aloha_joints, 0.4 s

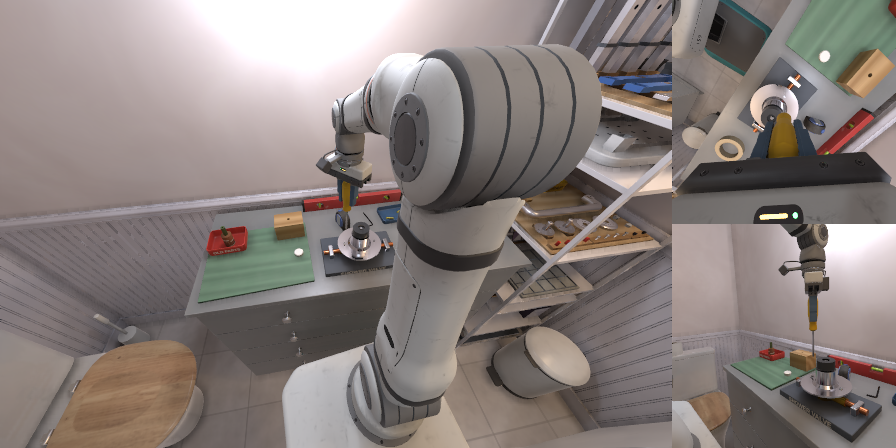R joints 6 4 109 0 67 -132, 479 -45 261, 0 0 -100, 81 59 -1, 27. Torso joints 510. Base. Camera 2 127 664, 68 -20 -70, -28 -96 0
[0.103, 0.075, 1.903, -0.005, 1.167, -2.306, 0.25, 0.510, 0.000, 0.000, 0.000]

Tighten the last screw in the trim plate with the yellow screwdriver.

[0.099, 0.126, 2.002, -0.006, 1.016, -2.936, 0.00, 0.510, 0.000, 0.000, -0.001]
